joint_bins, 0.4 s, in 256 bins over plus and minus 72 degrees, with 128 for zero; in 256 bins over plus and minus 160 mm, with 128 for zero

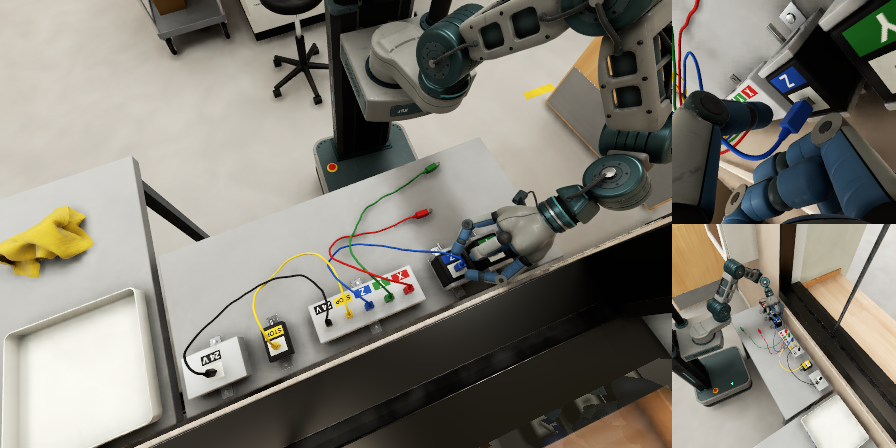R joints -14 -11 35 107 57 38 -18, 595 -43 106, 7 -69 -72, 99 11 0, 31, tips 0 -26 157, -17 0 122, 0 24 157, 23 0 93. Torso joints 518. Base. Camera 692 -316 717, -38 7 -92, 27 96 -4

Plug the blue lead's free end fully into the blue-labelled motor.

128 128 128 128 128 128 128 16 128 139 129 128 128 128 128 116 128 128 128 128 128 128 128 128
